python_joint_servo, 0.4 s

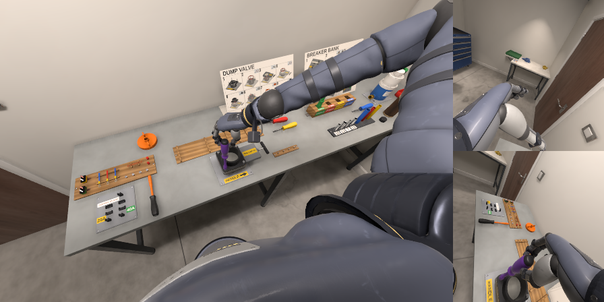R joints 118 53 -146 126 49 -16 50, 436 -153 1129, 0 10 -100, 66 75 7, 20, tips 14 29 124, 23 65 125, 6 63 125, -11 43 56, -22 42 51. L joints -2 139 22 138 -97 103 14, 399 405 1463, 74 40 -54, 48 -88 0, 96, tips 15 12 123, 21 -106 124, 4 -106 125, -13 -107 122, -28 -104 102. Torso joints 918. Base. Head -22 57. Camera 116 -25 1616, 50 -21 -84, -38 -93 0
right.servo_j([2.054, 0.922, -2.551, 2.199, 0.852, -0.278, 0.876])
right.gripper.move(0.020)
right.move_thumb(0.014, 0.029, 0.124)
right.move_index(0.023, 0.065, 0.125)
right.move_middle(0.006, 0.063, 0.125)
right.move_ring(-0.011, 0.043, 0.056)
right.move_little(-0.022, 0.042, 0.051)
left.servo_j([-0.028, 2.425, 0.387, 2.414, -1.692, 1.789, 0.248])
left.gripper.move(0.096)
left.move_thumb(0.015, 0.012, 0.123)
left.move_index(0.021, -0.106, 0.124)
left.move_middle(0.004, -0.106, 0.125)
left.move_ring(-0.013, -0.107, 0.122)
left.move_little(-0.028, -0.104, 0.102)
torso.move(0.918)
base.move(0.000, 0.000, 0.000)
head.move(-0.390, 1.000)

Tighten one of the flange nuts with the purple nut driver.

right.servo_j([2.044, 0.913, -2.532, 2.116, 1.647, -0.214, -0.043])
right.gripper.move(0.006)
right.move_thumb(0.019, 0.055, 0.115)
right.move_index(0.020, 0.047, 0.118)
right.move_middle(0.006, 0.055, 0.122)
right.move_ring(-0.010, 0.043, 0.057)
left.servo_j([-0.026, 2.422, 0.383, 2.412, -1.695, 1.788, 0.242])
torso.move(0.917)
head.move(-0.388, 0.998)
